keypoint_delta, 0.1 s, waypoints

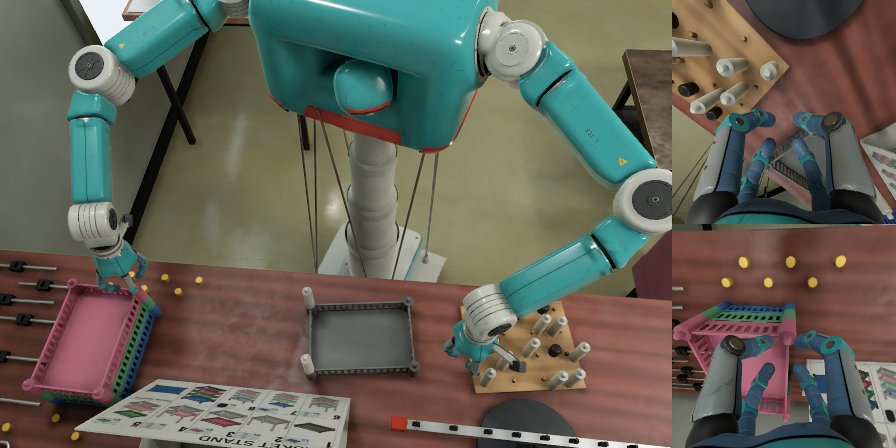R -511 992 495, -8 99 -9, 62 -2 -78, 35, tips 0 -24 123, 24 0 123, 0 24 123, -24 0 123. L 207 1024 332, -1 100 0, 1 0 -100, 32, tips 0 23 123, 22 0 123, 0 -22 123, -22 0 123. Base. Camera 1168, -5 85 53, 100 6 0

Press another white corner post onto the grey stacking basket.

R500501500502499496497500503t500500500i500500500m500500500r500500500 L550519476503500506497500496t500500500i500500500m500501500r500500500 B500500500
